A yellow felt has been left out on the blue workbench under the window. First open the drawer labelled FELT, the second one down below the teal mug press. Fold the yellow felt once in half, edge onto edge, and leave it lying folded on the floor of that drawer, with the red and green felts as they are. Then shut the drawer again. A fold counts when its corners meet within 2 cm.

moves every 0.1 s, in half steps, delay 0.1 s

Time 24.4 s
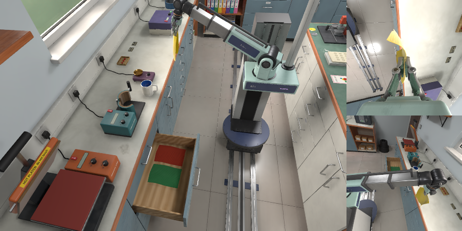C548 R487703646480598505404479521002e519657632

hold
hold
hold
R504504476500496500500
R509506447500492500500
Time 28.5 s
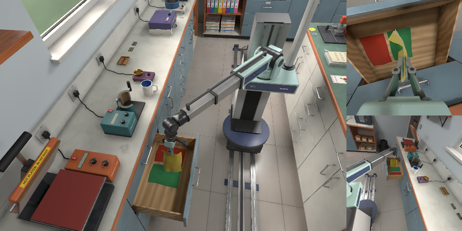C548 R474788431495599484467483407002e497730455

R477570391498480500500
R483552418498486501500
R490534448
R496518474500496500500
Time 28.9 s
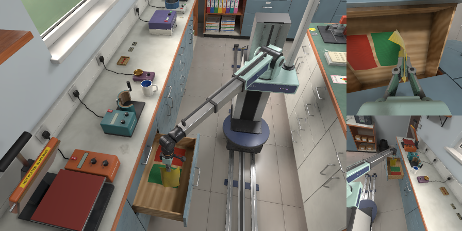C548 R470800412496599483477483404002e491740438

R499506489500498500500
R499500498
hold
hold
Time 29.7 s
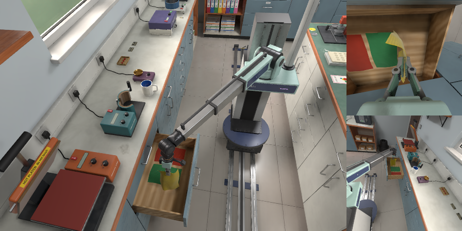C548 R470802409496598483479483404002e490742435

hold
hold
hold
hold
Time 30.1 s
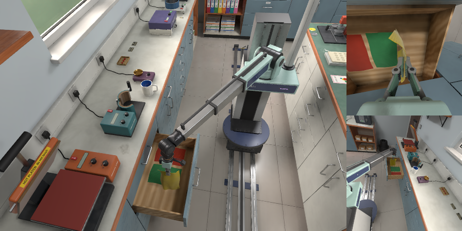C548 R470802409496598483479483404002e490742435

hold
hold
hold
hold
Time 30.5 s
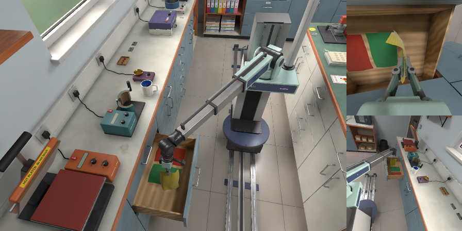C548 R470802409496598483479483404002e490742435

hold
hold
hold
hold
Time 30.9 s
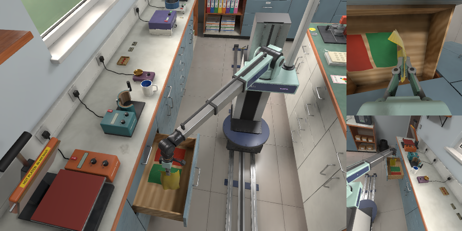C548 R470802409496598483479483404002e490742435

hold
hold
hold
hold
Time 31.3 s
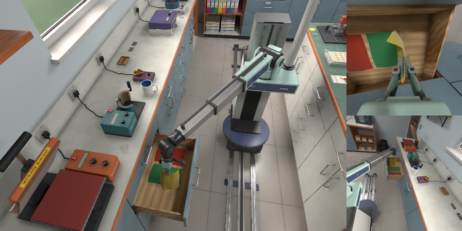C548 R470802409496598483479483404002e490742435

hold
hold
hold
R498516485496498501500
R493532469491498502500
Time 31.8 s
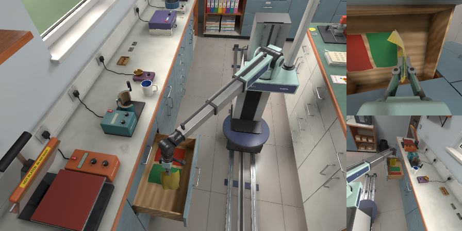C548 R470802409496598483479483404002e490742435

R489550452485500502500
R487558443483500504500
R486562439478500505500
R487564437476500506500
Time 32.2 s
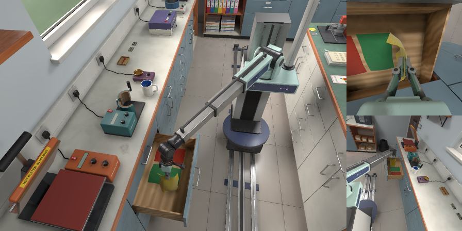C548 R468808403495597477479477405002e489748433

R487562435474500506500
R487562435474500506500
R487564437474500506500
R488566441474500506500
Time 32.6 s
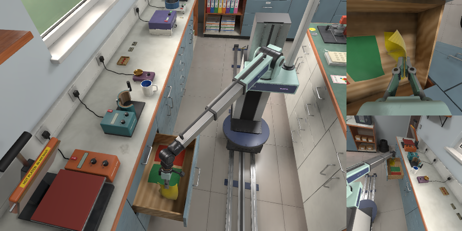C548 R466818393493593465480464409002e489759430

R488572448474500506500
R491574454474500506500
R494572474478500505500
R498564491483500504500
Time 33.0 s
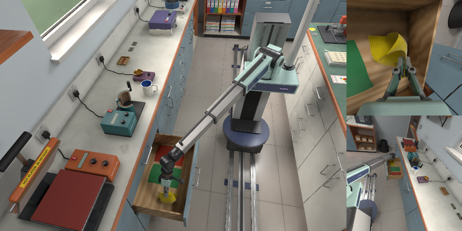C548 R464828385490588453481452414002e488772428

R499544504487500503500
hold
hold
hold
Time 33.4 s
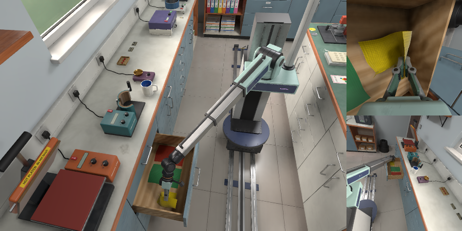C548 R464836384489583446482445419002e488781430

hold
hold
hold
hold
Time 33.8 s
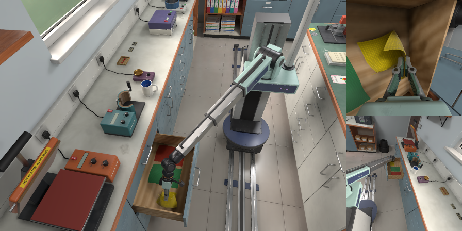C548 R464837384488583445482444419002e488782431

hold
R499478494504500499500
R499454487507500498500
R497428481511500499500
R495416478513500497500
R496414476515500498500
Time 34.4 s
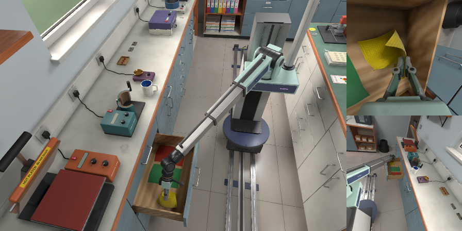C548 R464832383489585448482447417002e488776428

R496418476513500497500
R495426478513500497500
R496436483511500499500
R497454487
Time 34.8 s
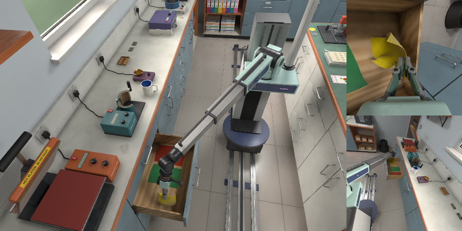C548 R463819379490588454481453414002e487763422

hold
hold
hold
hold
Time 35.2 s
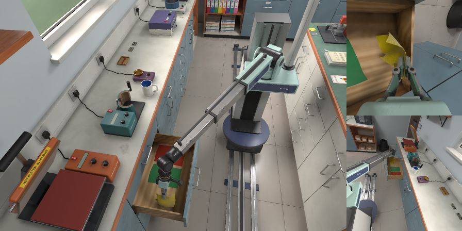C548 R463813377491590457481456412002e486757419

hold
hold
hold
hold
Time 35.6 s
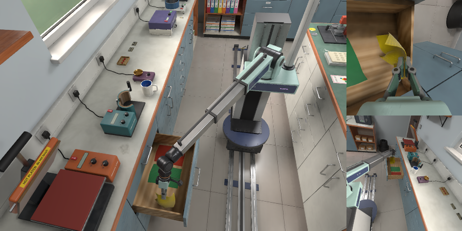C548 R463813377491590457481456412002e486757419

hold
hold
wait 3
R501480504509500498500
R501460511516500496500
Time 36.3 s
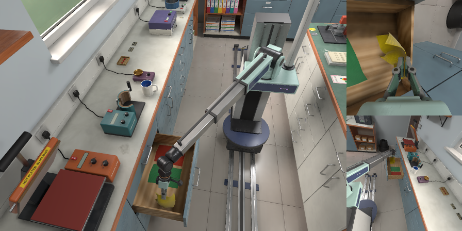C548 R463813377491590457481456412002e486757419

R505440528524500496500
R512436550526500494500
R518450579524500496500
R522470602520500495500
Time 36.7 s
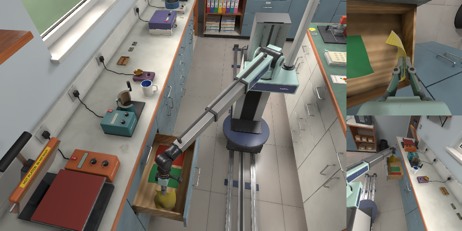C548 R464805382493594467480466408002e486749417

R525488617516500496500
R527496624513500497500
R526498628511500499500
R529500627511500499500
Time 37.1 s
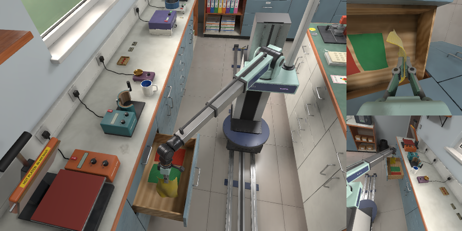C548 R467802397495596474480474406002e489744428

R527500624511500497500
R526500620511500497500
R522500602
R518502579507500498500
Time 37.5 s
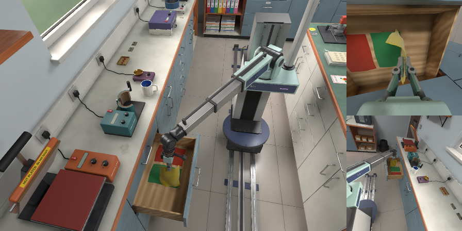C548 R472802419496598480479480404002e493743444

R508514535502500499500
R499528494500500500500
R490542458495500503500
R486552439491500502500
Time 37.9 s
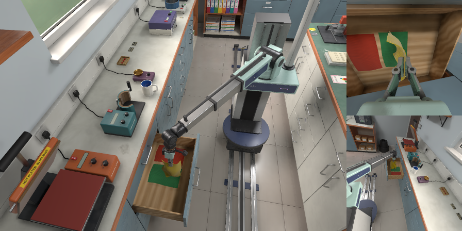C548 R473804424496598481479481404002e495744451

R485556428489500503500
R483558426487500503500
R484558424487500503500
R484558424485500502500
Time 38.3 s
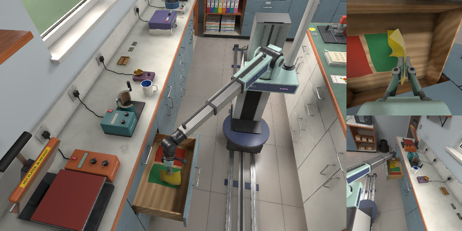C548 R471813414495597476479475405002e493752444

R484556424484500504500
R484554424484500504500
R484556424484500504500
R484556424483500504500
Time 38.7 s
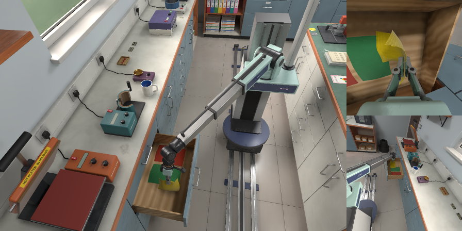C548 R468822402493595468480468408002e491761437

R482552421483500504500
R482548421485500502500
R484538422487500503500
R484528424
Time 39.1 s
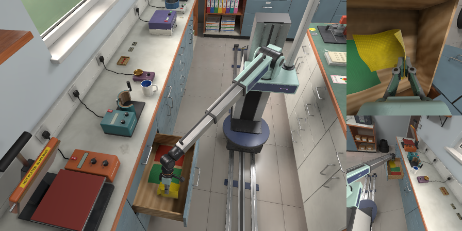C548 R465830390492591461481460411002e488770429

R484520424493500502500
R483514426494500501500
R484512430
R486508439496500501500
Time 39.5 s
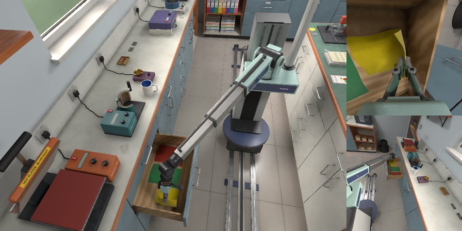C548 R463833378491590457481456412002e486775420

R492504457
hold
hold
hold
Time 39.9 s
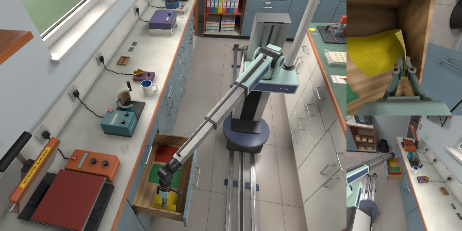C548 R462834371491589456481455413002e484776413

hold
hold
hold
hold
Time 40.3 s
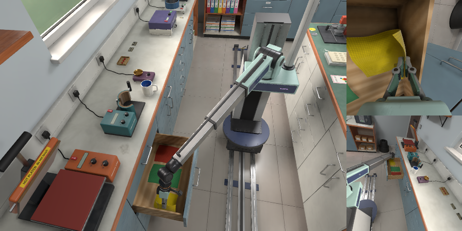C548 R462834371490589456481455413002e484776413

hold
hold
R498506516494498501500
R496512532487494503500
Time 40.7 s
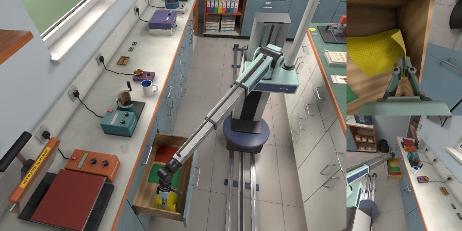C548 R462834371490589456481455413002e484776413

R495520552481492503500
R499526562476492504500
R502532566476494504500
R507536565478496505500
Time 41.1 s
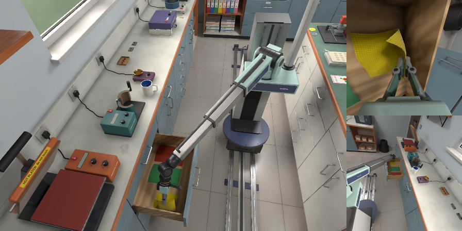C548 R461837379491584447485446417002e484780423

R510538558483498504500
R510542552485500502500
R509542546487500501500
R508544541487500501500
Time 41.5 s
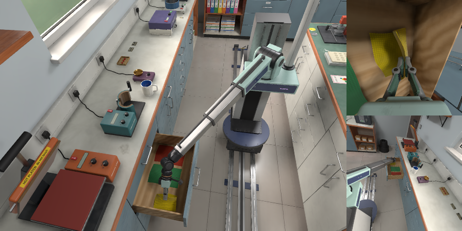C548 R462843388490579439487438422002e486788436

R507542537489500501500
R504538532491500502500
R505528522
hold
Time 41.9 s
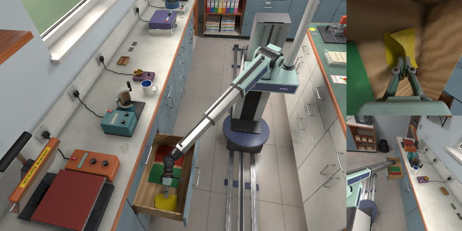C548 R463849393489575435488434426002e488796444

hold
hold
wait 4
R500500500498500500514
hold
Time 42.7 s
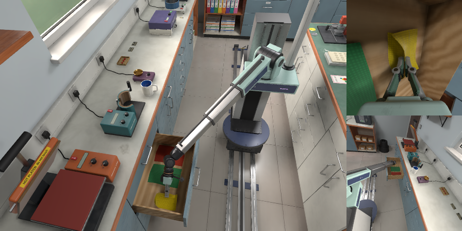C548 R464850394489575434488433426002e488798446

hold
R500498502
R504494517
R506488532
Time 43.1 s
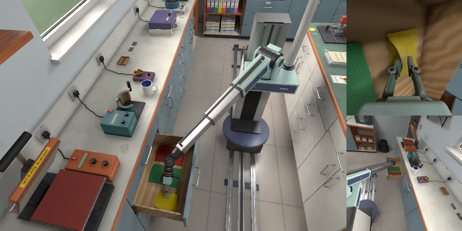C548 R464850395489574434488433427016e488798446

R511478546
R513470548502504500500
R510456533504512499500
R509442515507522498500
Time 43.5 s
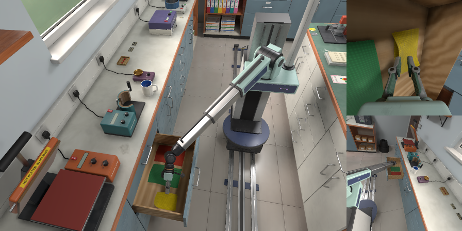C548 R465847401489574434487433427016e490796452

R506430493509532498500
R504424483509536498500
R503432480509532498500
R503444480507526498500
